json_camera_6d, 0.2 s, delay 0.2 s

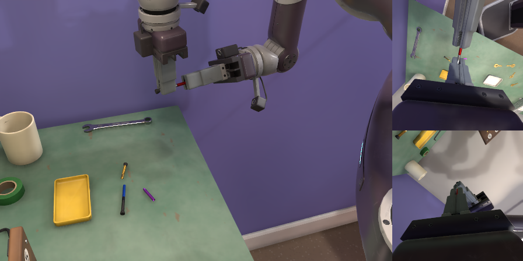R -11 -96 771, -86 31 -40, 45 8 -89, 5. L -56 -85 746, 3 77 64, 50 54 -67, 5. Camera 614, 1 -78 -62
{"right": {"position": [-0.011, -0.096, 0.771], "rotation": [0.248, 0.947, 0.205, 0.445, 0.076, -0.892], "gripper": 0.005}, "left": {"position": [-0.056, -0.085, 0.746], "rotation": [0.863, -0.339, 0.375, 0.505, 0.539, -0.674], "gripper": 0.005}}

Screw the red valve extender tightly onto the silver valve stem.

{"right": {"position": [-0.012, -0.096, 0.771], "rotation": [0.506, 0.601, -0.618, 0.052, -0.737, -0.674], "gripper": 0.004}, "left": {"position": [-0.056, -0.086, 0.746], "rotation": [0.863, -0.340, 0.372, 0.504, 0.538, -0.676], "gripper": 0.000}}
